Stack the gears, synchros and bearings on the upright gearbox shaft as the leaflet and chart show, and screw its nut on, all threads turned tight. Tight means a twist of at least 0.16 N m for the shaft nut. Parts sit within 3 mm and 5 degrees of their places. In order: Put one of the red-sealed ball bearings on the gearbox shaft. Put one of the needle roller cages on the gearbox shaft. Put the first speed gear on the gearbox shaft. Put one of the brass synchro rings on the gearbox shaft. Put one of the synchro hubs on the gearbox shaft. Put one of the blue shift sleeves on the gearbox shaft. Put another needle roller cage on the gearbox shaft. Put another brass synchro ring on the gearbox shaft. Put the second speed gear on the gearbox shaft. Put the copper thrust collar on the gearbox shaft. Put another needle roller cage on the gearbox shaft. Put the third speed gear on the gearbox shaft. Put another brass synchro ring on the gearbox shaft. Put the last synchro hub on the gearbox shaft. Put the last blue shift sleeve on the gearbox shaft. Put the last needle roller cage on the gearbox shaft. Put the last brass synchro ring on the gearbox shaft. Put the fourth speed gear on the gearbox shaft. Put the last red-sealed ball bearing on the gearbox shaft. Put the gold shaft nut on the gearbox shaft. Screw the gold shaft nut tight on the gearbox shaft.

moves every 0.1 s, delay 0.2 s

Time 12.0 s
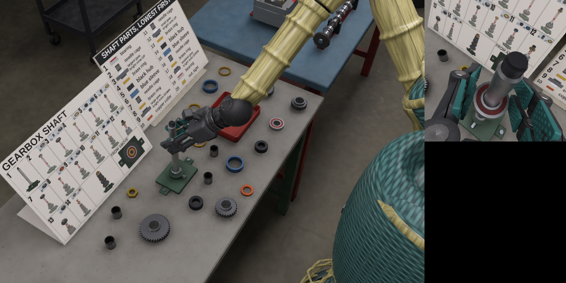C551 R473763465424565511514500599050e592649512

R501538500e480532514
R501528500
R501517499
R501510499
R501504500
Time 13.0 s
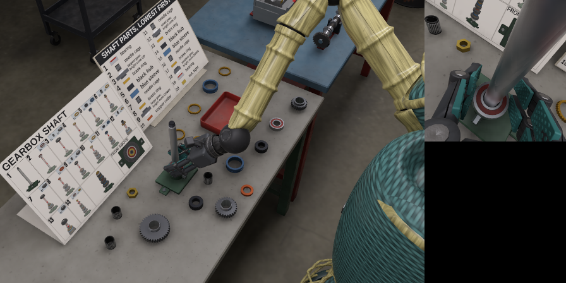C551 R473789465424564511514500599050e578670522

hold
hold
hold
R504498499
R510494498
R521490496
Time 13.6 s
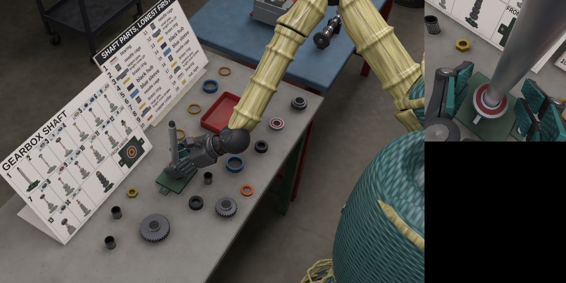C551 R473789465424564512515500599070e578670522

R534487494
R540490493500500500476e522487505
R541497492e517492505
R533503493
R521504495
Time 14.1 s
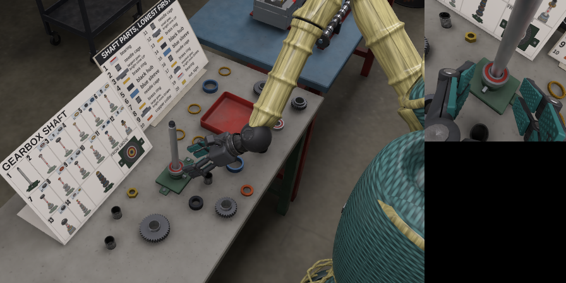C551 R489784462424564511515500599056e586665524

R511503497
hold
R501500499
hold
hold
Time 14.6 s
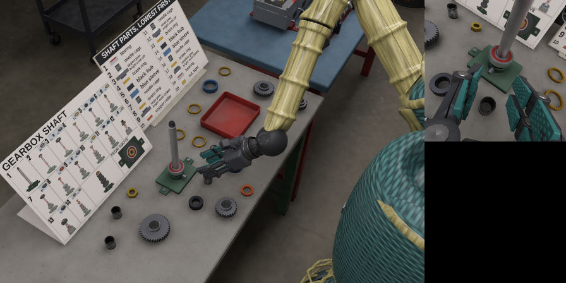C551 R498785460424564511515500599046e589665526

R500508500
R500516500
R499523500
R499526500
R500521500
R501513500
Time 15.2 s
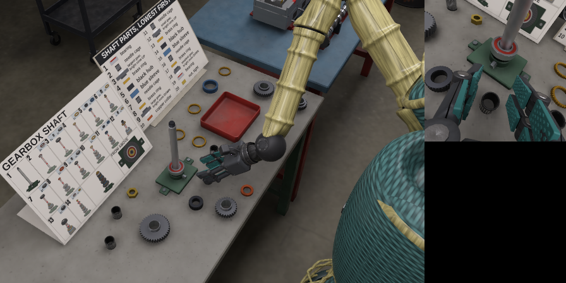C551 R498793460424564511515500599046e586670528

R501506499
hold
hold
hold
R500500500500500500468
hold
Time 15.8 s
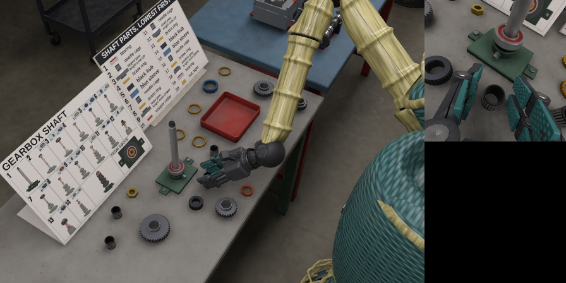C551 R498798460424564511515500599046e582677530

hold
hold
R500495500e501492496
R500487500e506485494
R500475499
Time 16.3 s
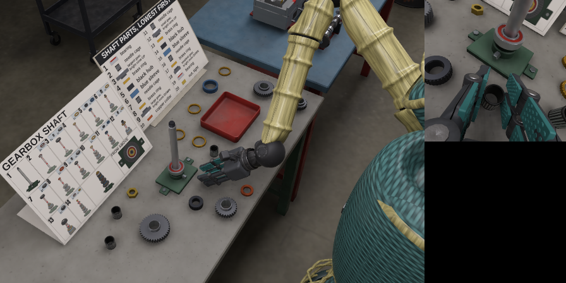C551 R498798460424564511515500599027e582677530

R499461499
R497452500
R496448500e533454480
R495447501e534454477
R494447501e535458476
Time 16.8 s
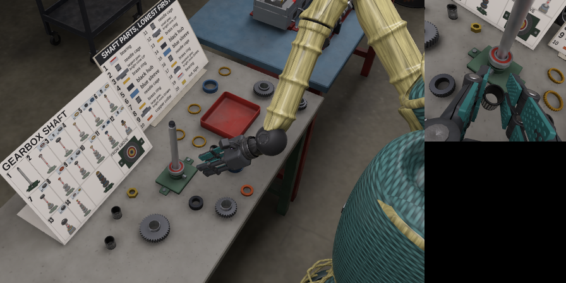C551 R497782460424564511515500599027e591662526

R493448501e534461474
R492448501
R492447500
R491448501
R489451502
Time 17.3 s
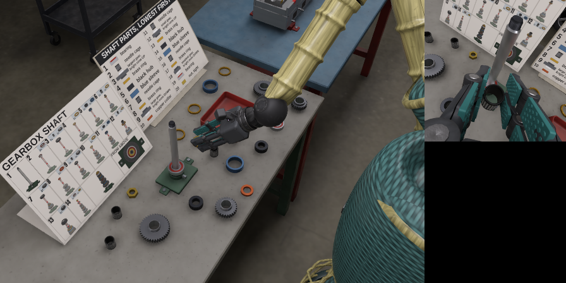C551 R494753461424564511515500599027e611639512

R486455502
R484466502e510492491
R482480503e497504507
R477497506
R470508506
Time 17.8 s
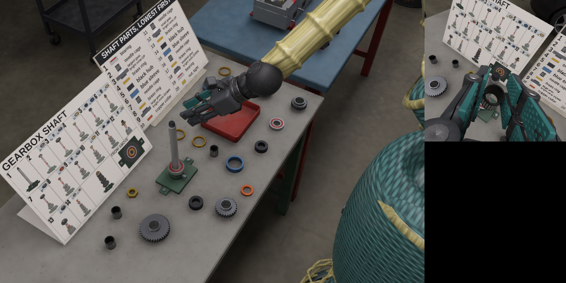C551 R487728462425565512515500599027e623627498

R472512504
R481511503
R491507503
hold
hold
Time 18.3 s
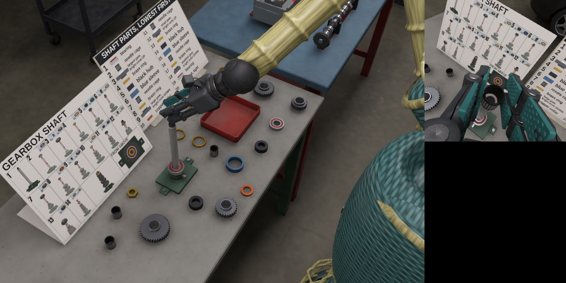C551 R474731464425565512515500599027e612631500

hold
R499500500
R499504500500499500500
R500511500
R500518501
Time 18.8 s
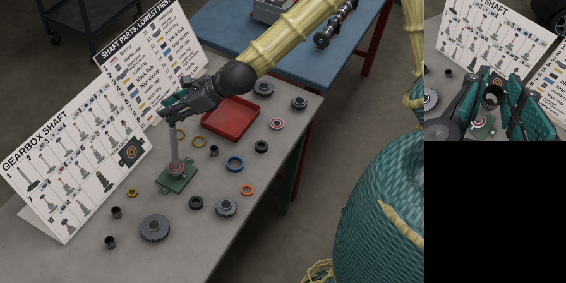C551 R473731465424564512515500599027e610632501

R500525500
R500534500
R500544499
R500552500
R500554500
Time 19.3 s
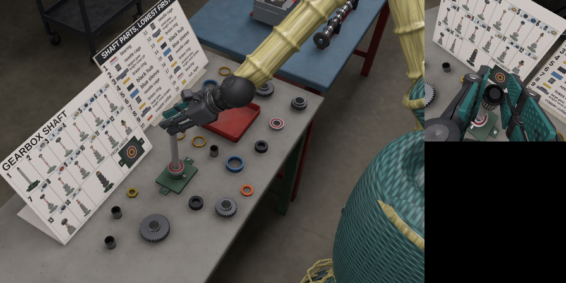C551 R473745465424564511514500599027e604638507

R500552500e470537521
R500552500
R500547499
R500537500
R500525499
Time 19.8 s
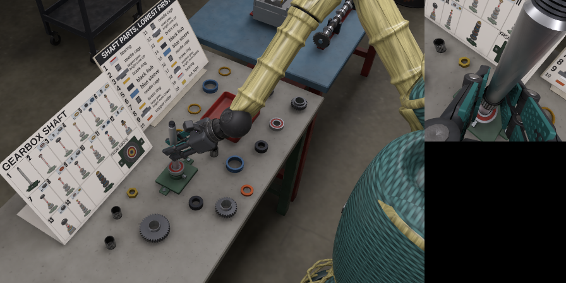C551 R473775465424564511514500599027e588659520

R500516499
R500508500
R500503500
hold
hold
